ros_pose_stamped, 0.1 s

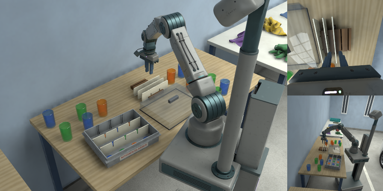R 539 -355 133, 0 0 -100, 96 -29 0, 24. Base. Camera -216 977 1076, 41 -69 -59, -86 -51 -1
pose: {position: {x: 0.5393, y: -0.3551, z: 0.1329}, orientation: {x: 0.804, y: 0.595, z: 0.000, w: 0.002}}
gripper: {position: 0.0235}
base: {forward: 0.0000, left: 0.0000, turn_left: 0.000}

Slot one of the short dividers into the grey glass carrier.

pose: {position: {x: 0.5438, y: -0.3418, z: 0.0938}, orientation: {x: 0.804, y: 0.595, z: 0.000, w: 0.003}}
